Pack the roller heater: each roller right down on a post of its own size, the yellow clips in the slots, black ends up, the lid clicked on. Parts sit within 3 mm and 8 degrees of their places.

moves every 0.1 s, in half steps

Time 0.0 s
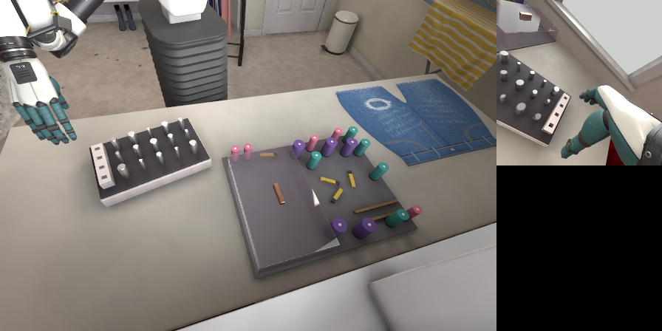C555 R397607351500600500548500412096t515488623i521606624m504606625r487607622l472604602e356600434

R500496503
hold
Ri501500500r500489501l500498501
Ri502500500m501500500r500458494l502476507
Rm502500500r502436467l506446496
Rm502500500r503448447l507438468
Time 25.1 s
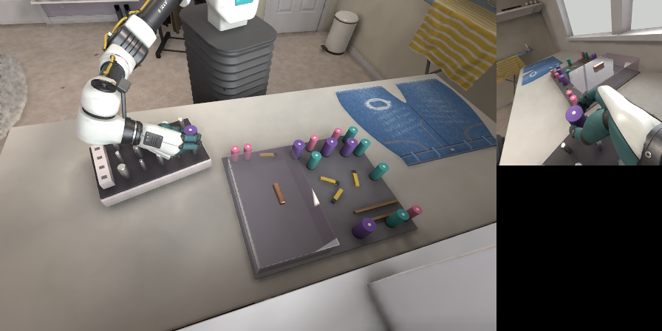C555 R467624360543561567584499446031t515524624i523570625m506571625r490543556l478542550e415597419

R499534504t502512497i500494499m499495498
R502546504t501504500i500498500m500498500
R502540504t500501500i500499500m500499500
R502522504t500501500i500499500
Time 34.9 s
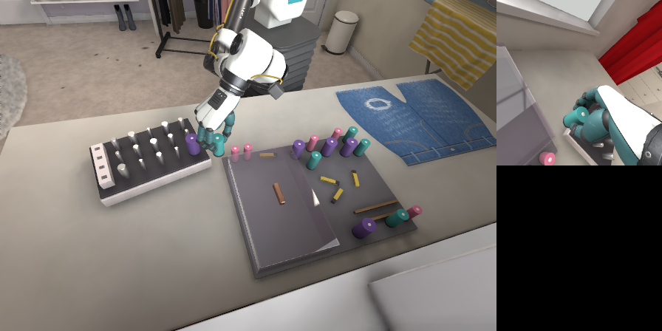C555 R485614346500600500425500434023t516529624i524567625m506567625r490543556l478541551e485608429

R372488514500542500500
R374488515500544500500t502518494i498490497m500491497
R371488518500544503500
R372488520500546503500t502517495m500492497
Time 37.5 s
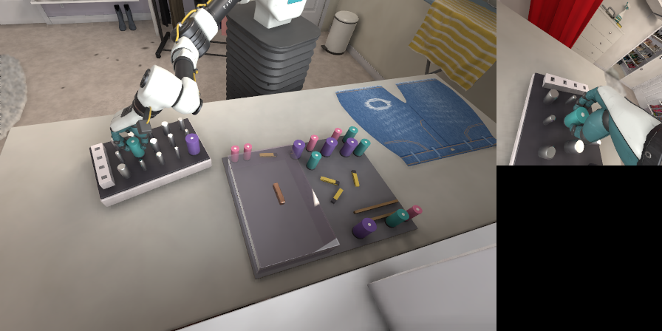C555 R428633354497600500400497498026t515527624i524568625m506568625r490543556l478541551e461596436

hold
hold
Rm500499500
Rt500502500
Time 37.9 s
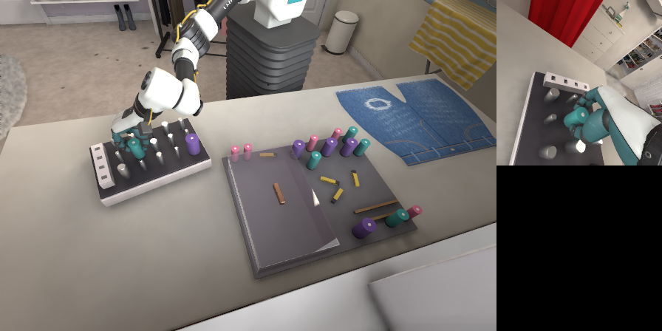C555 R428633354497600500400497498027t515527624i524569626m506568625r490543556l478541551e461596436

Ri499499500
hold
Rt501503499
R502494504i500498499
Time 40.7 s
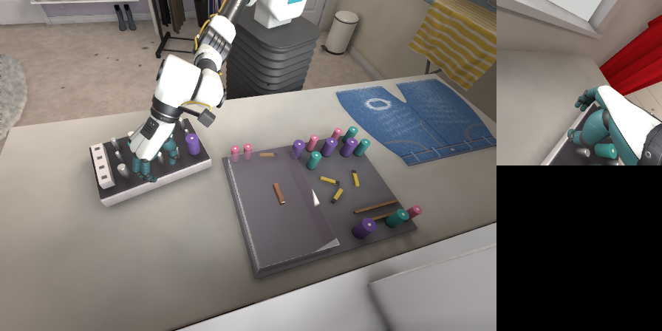C555 R455621327499600501437500422046t515516624i524577625m506577625r490540566l479539560e478595425

R541510464498462499500
R529518475498472499500
R516516487498484499500
R507508498
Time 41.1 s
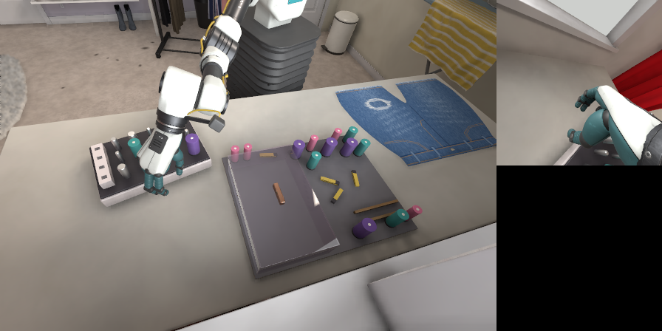C555 R460625322500600500452500412046t515516624i524577625m506577625r490540566l479539560e484594422

hold
hold
hold
B500500501
B502500508
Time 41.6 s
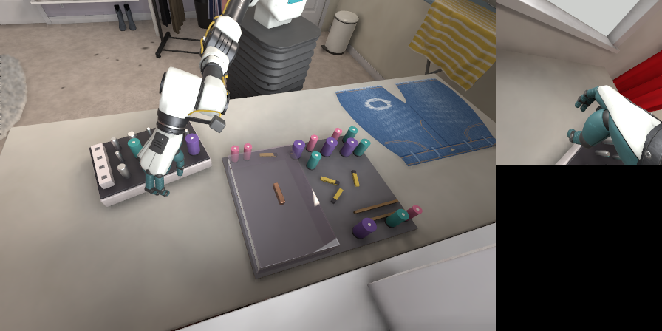C555 R461625322500600500452500412046t515516624i524577625m506577625r490540566l479539560e484594422

B504501520
B507501536
B510502550
B513502561
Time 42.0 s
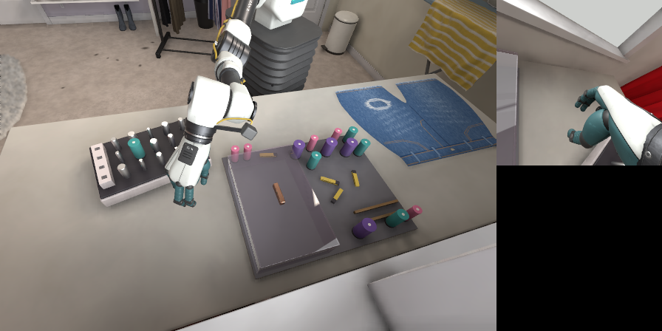C555 R482625314500600500460500408046t515516624i524577625m506577625r490540566l479539560e496594416

B514503570
B515503575
B515503578
B515503575
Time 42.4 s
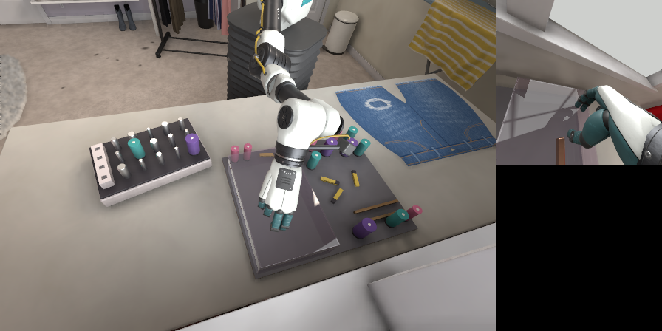C555 R533625303500600500480500402046t515516624i524577625m506577625r490540566l479539560e526594405

B514503571
B513503563
B510502551
B507501538
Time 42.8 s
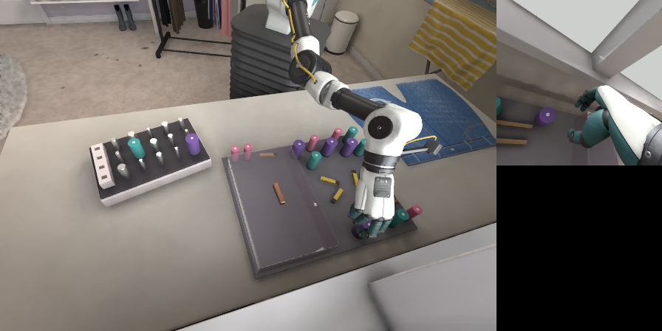C555 R579625302500600500498500400046t515516624i524577625m506577625r490540566l479539560e553594402

B504500523
B502500510
hold
R499496504
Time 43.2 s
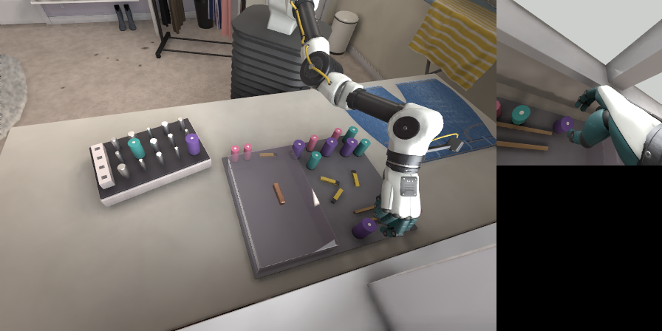C555 R589625303500600500502500400046t515516624i524577625m506577625r490540566l479539560e559594401

hold
hold
R499496504
hold
hold
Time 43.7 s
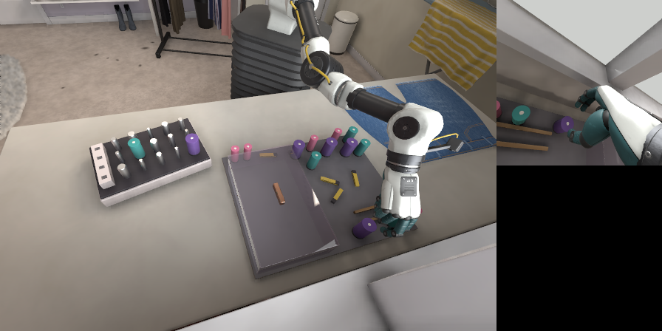C555 R589625303500600500502500400046t515516624i524577625m506577625r490540566l479539560e559594401

R493516505
R492536506
R490546505
R493540505
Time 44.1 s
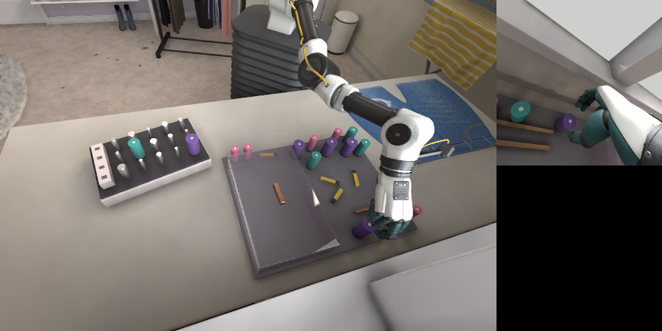C555 R588631303500600500502500400046t515516624i524577625m506577625r490540566l479539560e558596402

R495542503
R498548506
R499546504
R498538506t500506500i500494500m500495500
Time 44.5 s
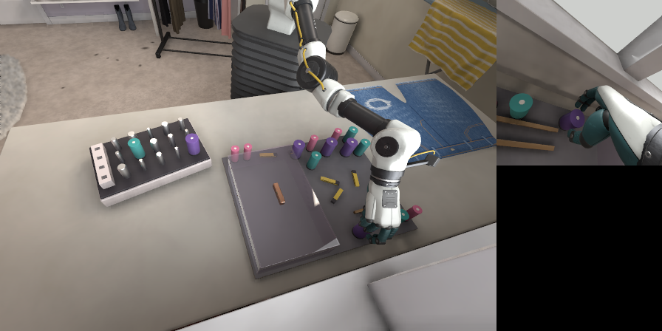C555 R588640303500600500502500400046t515516624i524577625m506577625r490540566l479539560e558599403

R496522505t500510500i500490500
R499508504t500504500i500495500m500495500
R499498504t500503500i500495500m500495500
Rt500499500i500499500m500498500
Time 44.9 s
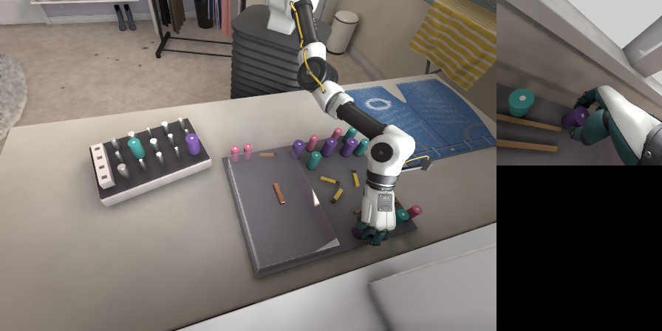C555 R588644303500600500502500400034t515522624i524571625m506571625r490540566l479539560e559600404

Rt501514497i499493498m500494498r500500498l500500499
Rt502525493i498488497m500490496r500500497l500500497
Rt503528491i498487496m500489495l501500497
R496482505t503526492i499486497m500488496r500500497
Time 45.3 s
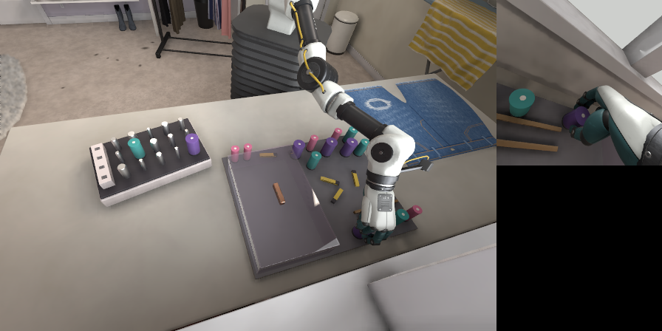C555 R588644303500600500502500400030t515525624i523569625m506570625r490540564l479539557e559600404

R492458506500498500500t503525493r500500497l501501497
R481428507500494500500t502524493
R467402511500488500500t502523494i498488497m499489497r500500497
R453388512500482500500t502521494i498489497m499490497r500500497l500500498
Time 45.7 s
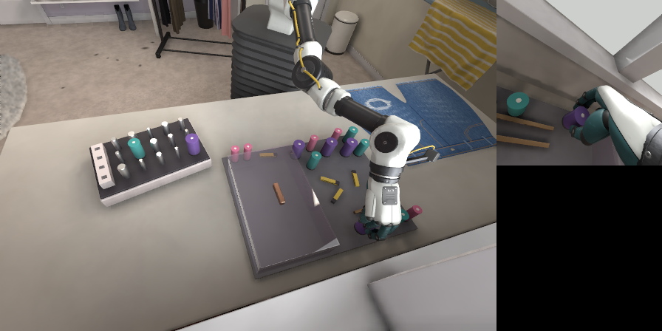C555 R585633303500600500506500400029t514524624i525568625m507570625r491540561l479540554e552598402

R449388514500480500500t503519495i498490497m499491497l500500498
R454406513500482500500t503518495i498491497m500492497r500501497l500500498
R463432513501484498500t503516496i498492498m500493497l500501498
R475462510501490498500t502515497m500493498r499501498
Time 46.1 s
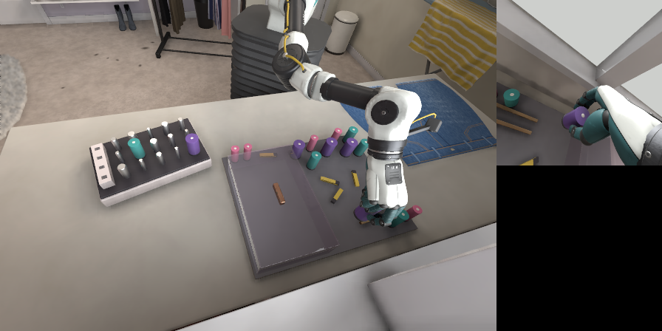C555 R577616305500600500518500402030t515524624i524569625m506570625r491541557l479540552e536590399

Rt502516496i499491498r499501499
R496492505t501518495i499490497m499492497l500501500
Rr500502499
Rl500501500
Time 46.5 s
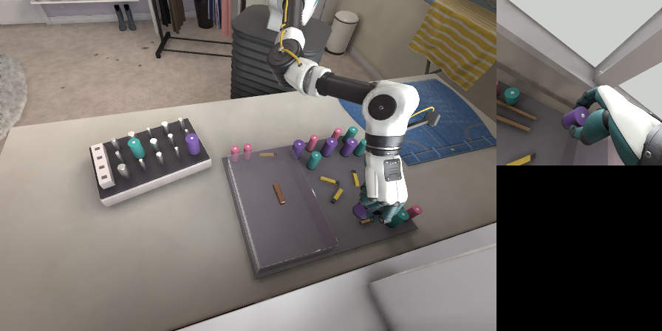C555 R576614305500600500520500402030t515524624i524569625m506569625r490542556l478541551e533588399

Rt502520495i499490498
Rt502521494i499489497m500491497
R496496505t502522494
R496498505t502521494
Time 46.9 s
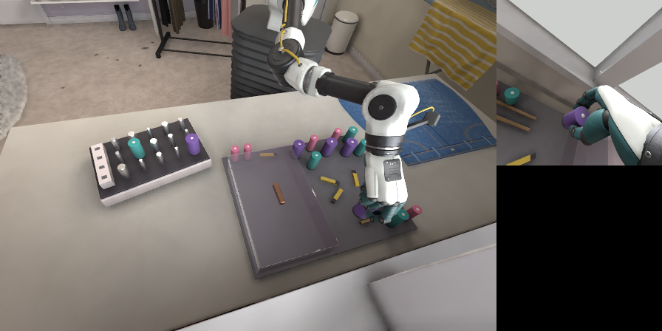C555 R576614305500600500519500402030t515524624i524568625m506569625r490543556l478542551e533588399

hold
R498496506
hold
hold
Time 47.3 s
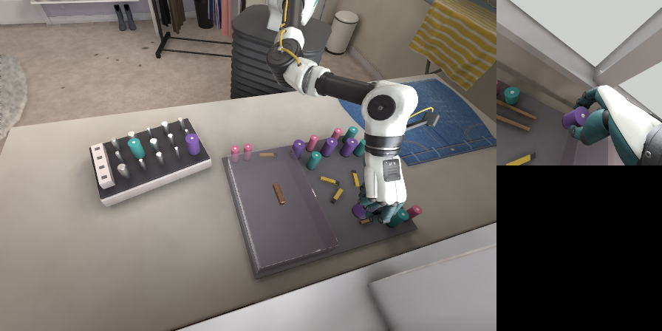C555 R575614305500600500519500402030t515524624i524568625m506569625r490543556l478542551e533587399

hold
B499501494
B496502483
B493504469
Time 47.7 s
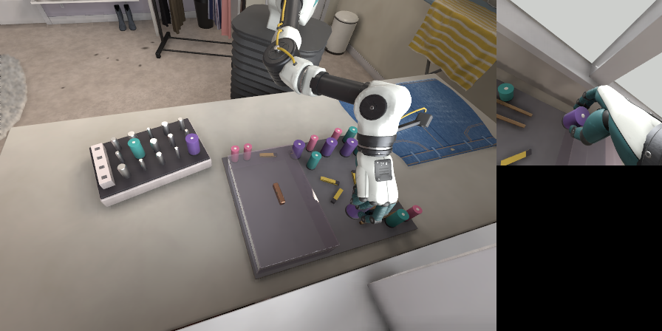C555 R569615305500600500516500401030t515524624i524568625m506569625r490543556l478542551e530587400

B490506457
B488507446
B486508437
B485510429
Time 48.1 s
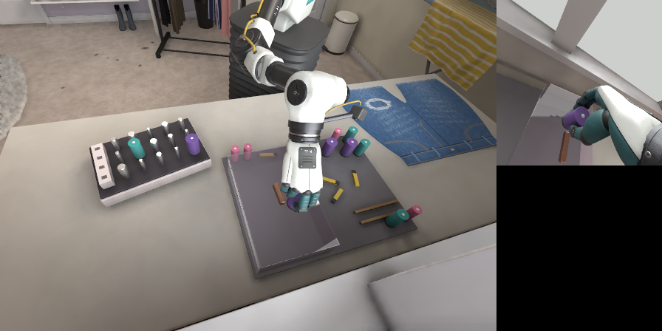C555 R530614311500600500500500400030t515524624i524568625m506569625r490543556l478542551e508587409

B484511423
B483511420
B483511418
B483511420
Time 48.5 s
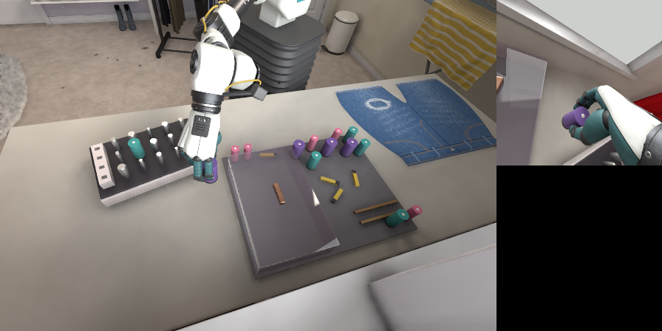C555 R484614326500600500481500402030t515524624i524568625m506569625r490543556l478542551e480587428

B484511422
B485510429
B486509436
B488507445
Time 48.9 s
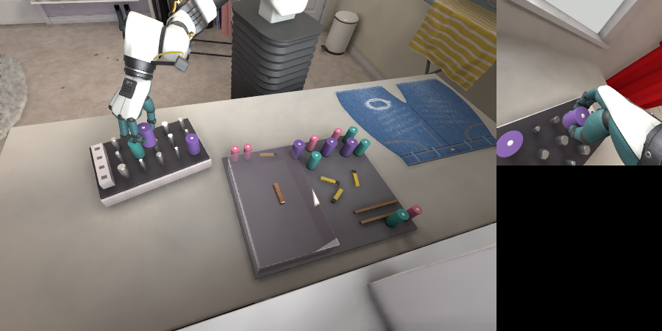C555 R437614354500600500459500409030t515524624i524568625m506569625r490543556l478542551e458587452

B490506454
B493504466
B496503480
hold
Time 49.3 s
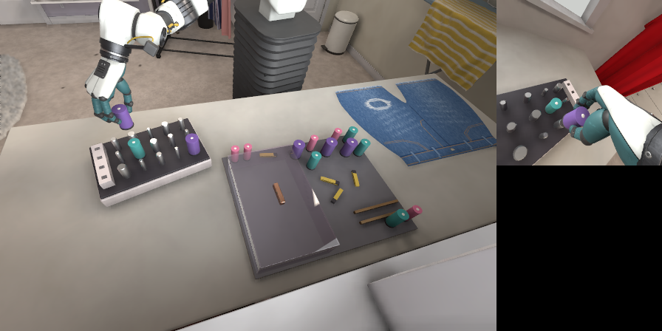C555 R421614367501600500451500413030t515524624i524568625m506569625r490543556l478542551e449587465

hold
hold
hold
Rm500492498
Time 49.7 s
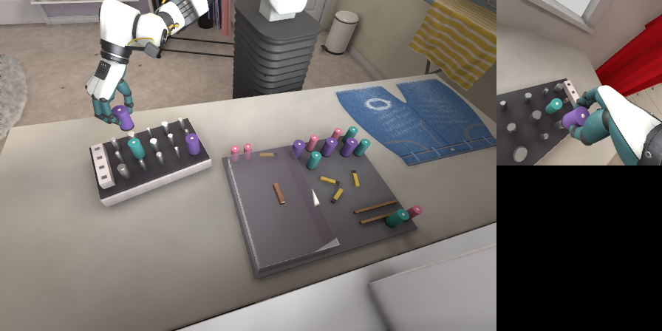C555 R421615366500600500451500413030t515524624i524568625m506569625r490543556l478542551e449587465

hold
hold
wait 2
Rt503520494
hold
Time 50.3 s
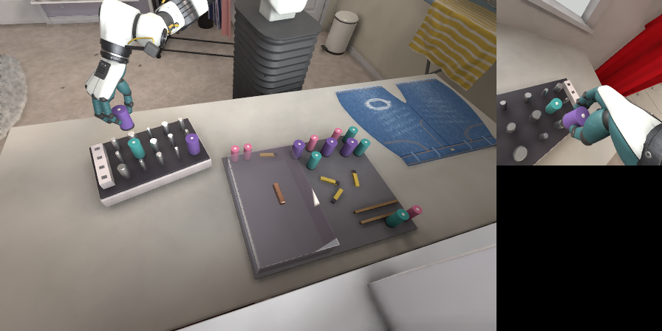C555 R421614366500600500451500413030t515524624i524568625m506570625r490543556l478542551e449587465

hold
R502520504
R502546504
R502570504
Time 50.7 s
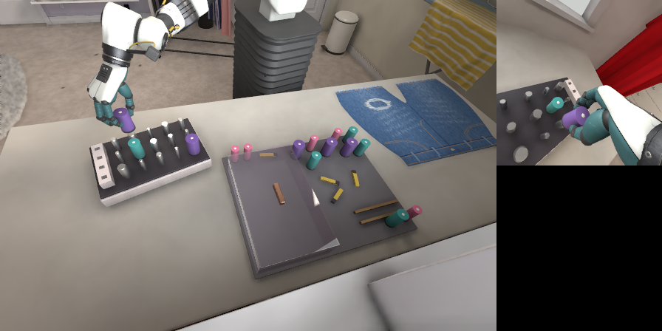C555 R422619366500600500451500413030t515525624i524569625m506570625r490543556l478542551e449589466

R500572506t502515496i498492498m500493498
R500564506t501505499i499497499m500498499
R500550506t500499500i500501500m500501500
R502528504
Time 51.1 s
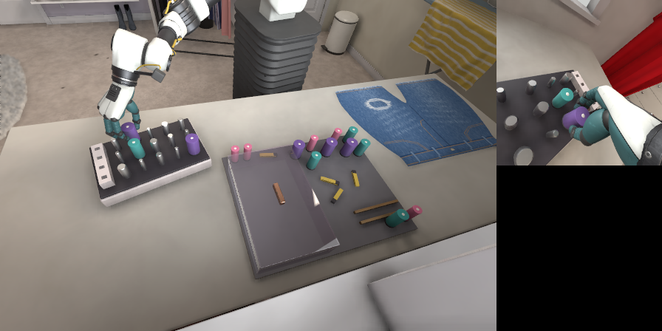C555 R421632366500600500451500413032t515523624i524570625m506570625r490543556l478542551e450593467

R502510504
hold
Ri500499500
Rt500502500
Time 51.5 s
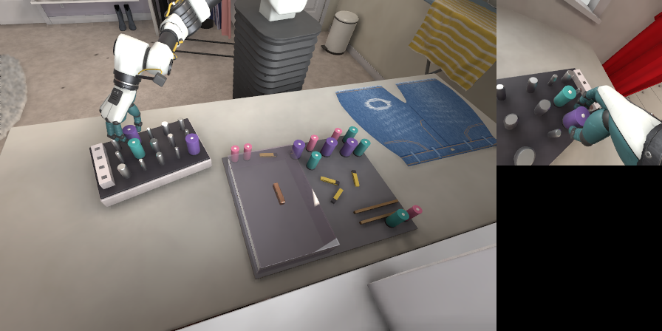C555 R421633366500600500451500413033t515522624i524570625m506571625r490543556l478542551e450594467

Rt500496500i500505500m500505500
R502494504t500495500i500506500m500506500
R502492504m500505500
R502490504t500498500i500501500m500501500r500499502l500500502
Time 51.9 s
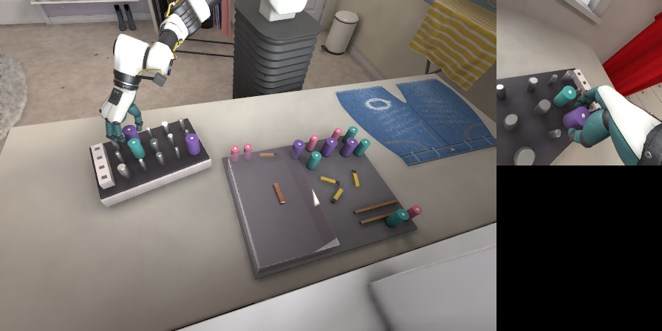C555 R421633366500600500451500413043t515518624i524576625m506577625r490543556l478542551e450594467

R502478504r500498506l500499504
R500456506r500499504
R513436506500498500500t500504500i499499500m500498500r500499508l501497507
R535428509500496500500t501516497i499493499m500493498r500499504l501498504
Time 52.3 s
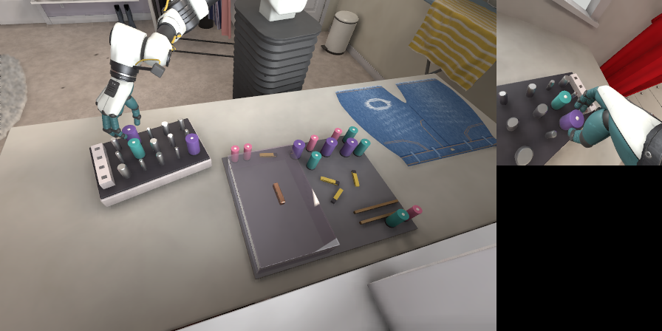C555 R423625366500600500452500412040t515520624i524575625m506575625r490541563l479539557e449591467

R570442510500490500500t500505500i499497500m500497500r500499504l501499504
R600464512500486500500t501517496i499490498m500491497r500500499l500500499
R622484515500482500500t500500501i500499500m500499500r500500501l500500501
R629494516500482500500t500494502i501501501m500501501
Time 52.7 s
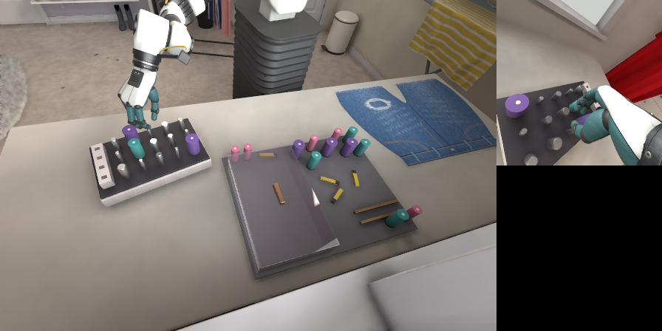C555 R442620368500600500460500408021t516532623i523567624m506568624r490540565l479539559e446589470

R629496516500482500500t499489502
R630498514500482497500
R629496513500482497500i500501500
R629498513501482498500
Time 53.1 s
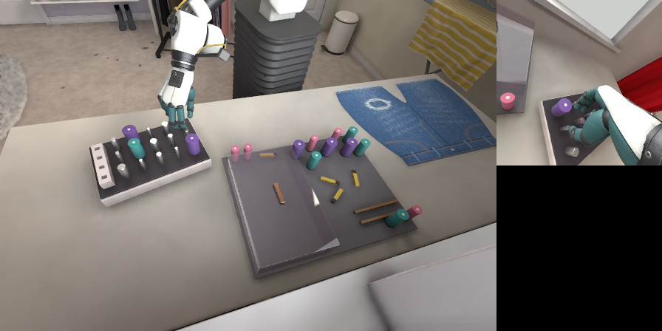C555 R466620370500600500471500404034t515522624i524571626m506571625r490540566l479539560e451598468

R631500513500482500500
R631506513500480500500
R629508513500482500500
R626510513500482500500
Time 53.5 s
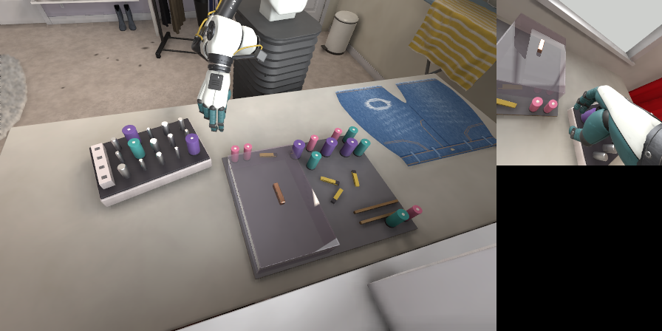C555 R490621372500600500483500401034t515522624i524571625m506571625r490540566l479539560e470613463

R629510513500482500500
R629510513500482500500
R629510513500482500500
R629510513500482500500
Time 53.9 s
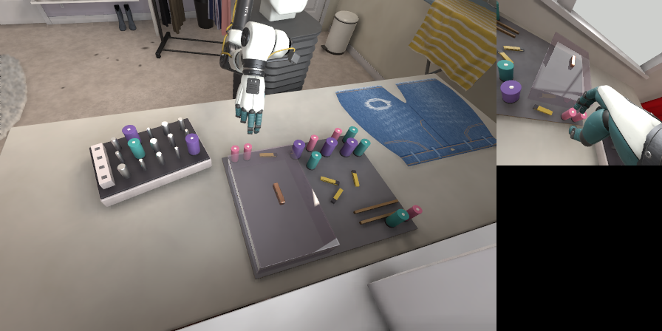C555 R515624374500600500495500400034t515522624i524571625m506571625r490540566l479539560e495623460

R629510513500482500500
R629510513500482500500
R629512513500482500500
R627510511500480500500
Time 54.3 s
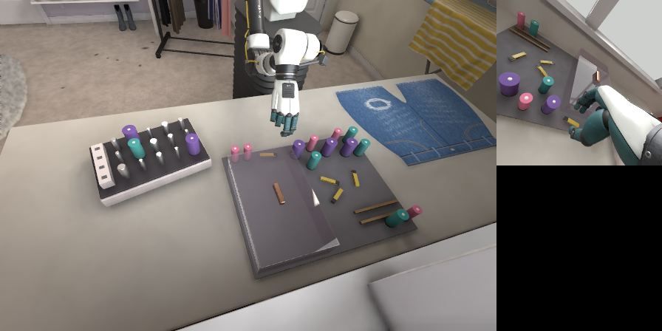C555 R539627375500600500507500400034t515522624i524571625m506571625r490540566l479539560e519625462

R624512512500482500500
R620516513500482500500
R603522512500486500500
R574524508500490500500
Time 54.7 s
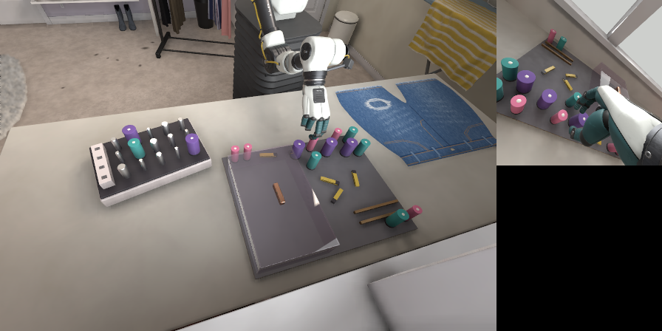C555 R561631377500600500517500402034t515522624i524571625m506571625r490540566l479539560e537623466

R540520505498494499500
R516510503
hold
hold
hold
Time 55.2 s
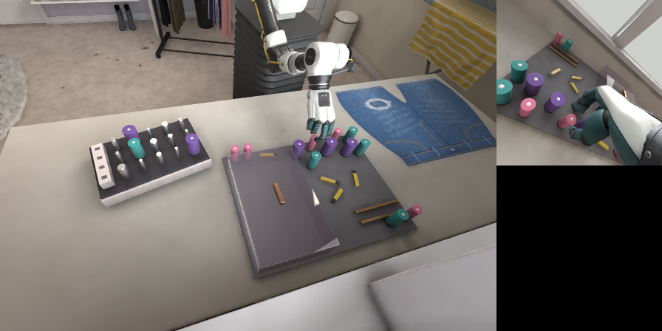C555 R564633377500600500519500402034t515522624i524571625m506571625r490540566l479539560e540623468

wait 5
R500496500
hold
hold
hold
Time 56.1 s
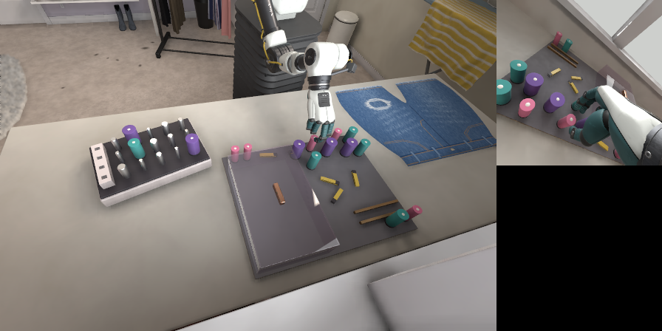C555 R564633377500600500519500402034t515522624i524571625m506571625r490540566l479539560e540623467

R502520501
R503542500
R504556501
R502546501t500505500i500494500m500494500
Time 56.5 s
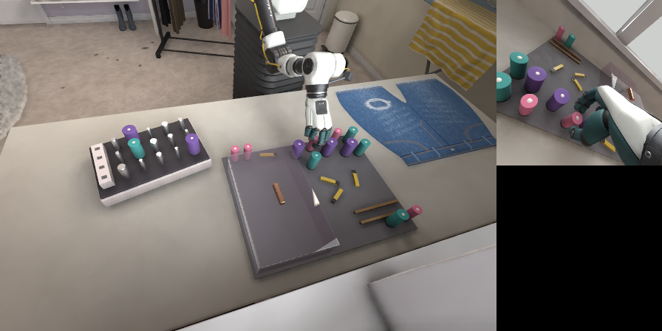C555 R564641377500600500519500402034t515522624i524571625m506571625r490540566l479539560e539625469

R500528503t500503500i500498500m500498500
R500512503t501516496i499492498m500492497r500500498l500500498
Rt500503500i500495500m500495500r500500501l501500500
Rt500501501r500500501
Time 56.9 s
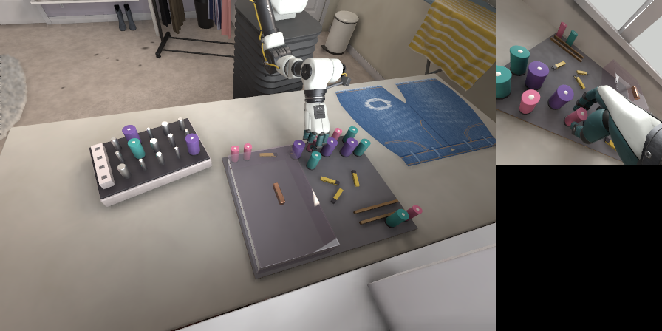C555 R564644377500600500519500402021t515529623i524565625m506564625r490540565l479539559e538627471

Rt500500501i500499500m500501501r500500501l500500501
Rt502520493i499494497m500494496r500500498l500501498
Rt505534485i498487495m499487493r500500497l500500497
R499482502t505534484i497484494m499485493r500500497l501500497
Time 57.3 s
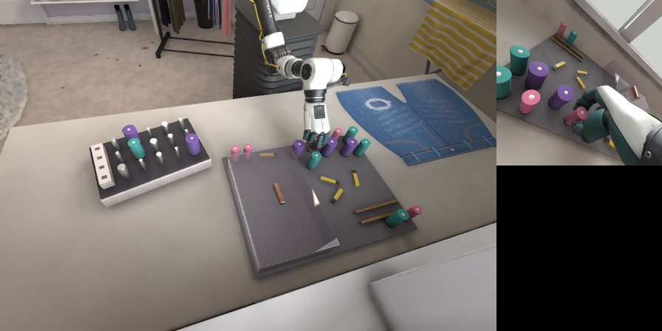C555 R564644377500600500519500402016t515534622i524566625m505563624r490540564l479539557e538627471

R494458500t505533484i497479492m499483493r500500497l501500498
R483426498i496477492r500500497l501501498
R469402497r500500497l500500498
R451400492t504529486i496476491m501492496r500500497l500500498
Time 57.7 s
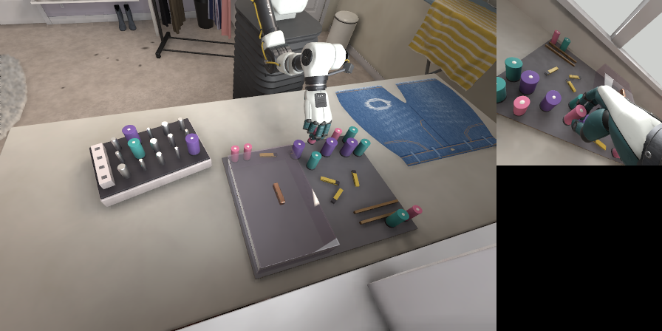C555 R560630376501600500519499402010t517536622i523568626m504555622r491540560l479540555e538624467

R434416488t502524489i498479493m501498499l500500498
R415442485t500516494i499483495m502502501r500501497l500501498
R395462481t499511496i498486496m501505502l500501498
R385474478t500509497i497487496l500501498
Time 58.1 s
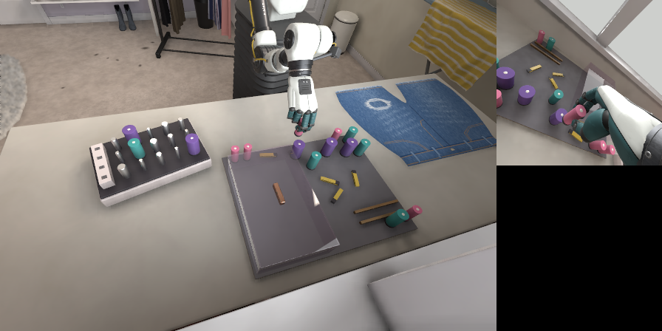C555 R543620372500600500519500402012t515536622i525568626m506558623r491541557l479540552e526620458

R379482478t500508498i497485496r499501499
R379482478t501507498r499501499l500501499
R379482478t501510497i497484495
R380480477r500501499
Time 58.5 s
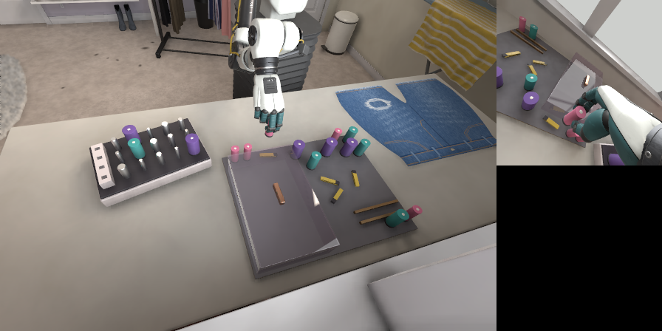C555 R520618368500600500519500402014t514534623i525567626m505559623r490542556l478542551e503618454

R380480477t502512496r500502499
R379480478t502513496m501501501
R379480478t503514496
R379480478t503514495
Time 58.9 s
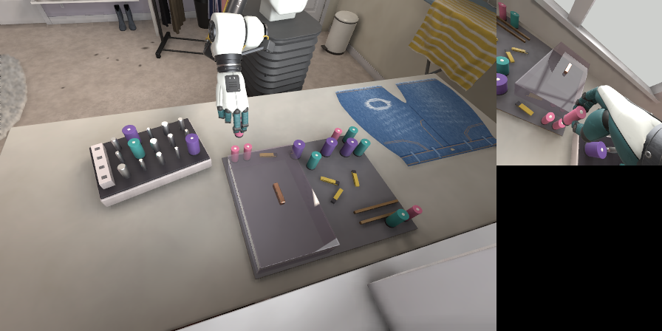C555 R497615363501600500519500402014t514534623i525566626m506559624r490543556l478542551e482610453

R380480477t503516494i497484495m500499500
R379480478t503518493i497483494m500498499
R382482478t504520492i496481493m500497499
R381488479m500498499
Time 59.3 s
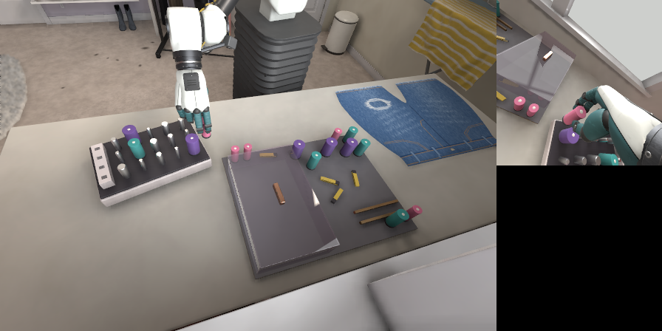C555 R474612358501600500519500402013t515535623i525567626m506559623r490543556l478542551e469600454

R383494479t504520492i496479493m500496499
R402502482m501497500
R431512488
R464516496t503519493i497482494m501499500
